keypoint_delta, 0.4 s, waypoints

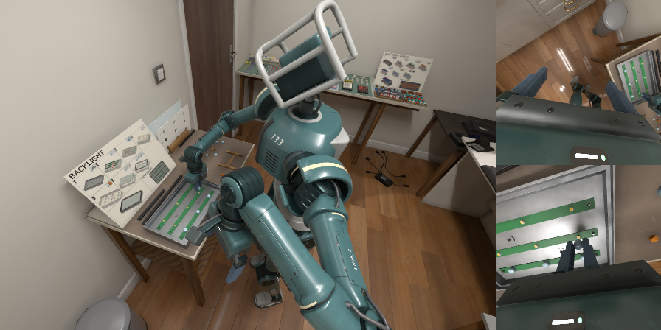R -193 832 703, 0 100 0, 38 0 93, 17. L -36 499 229, -20 97 -12, -50 0 86, 110. Base. Camera 884, 4 69 72, 100 -5 0

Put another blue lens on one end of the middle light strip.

R500518499502500506498500498 L500500499
